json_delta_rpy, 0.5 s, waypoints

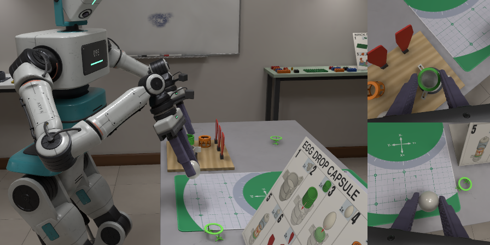R 520 -249 132, 43 -1 -90, -3 -100 0, 43. L 439 91 117, 41 -11 -91, -26 -97 0, 48. Base. Camera 715 -1294 589, -20 94 -29, 98 20 -1

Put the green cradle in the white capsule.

{"right": {"position": {"x": -64.4, "y": 103.8, "z": 37.6}, "rotation": {"roll": 0.1, "pitch": 0.3, "yaw": 10.1}, "grip": 0.30}, "left": {"position": {"x": -1.4, "y": -0.3, "z": -10.7}, "rotation": {"roll": -0.2, "pitch": -0.1, "yaw": -0.2}, "grip": 0.30}, "base": {"forward": -0.2, "left": 0.0, "turn_left": 0.0}}
